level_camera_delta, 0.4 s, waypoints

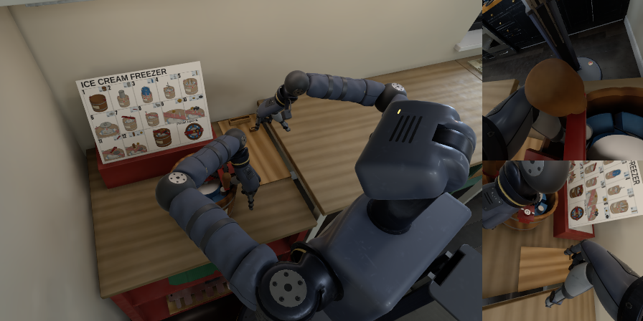R 155 780 772, 29 95 7, -93 27 24, 68, tips 15 -10 124, 15 102 125, 6 44 74, -10 40 66, -21 39 60. L 50 923 574, -23 97 0, -76 -18 63, 68, tips 15 9 123, 15 -104 124, 6 -44 74, -9 -40 66, -21 -39 60. Base. Camera 1063, 5 78 62, 100 -6 0

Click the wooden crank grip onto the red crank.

R500500500500500500501t499501500i500501500m500500500r500500499l500500500 L501493501499500499497t499497501i500501501m500500501r500500500l500500500 B500500500
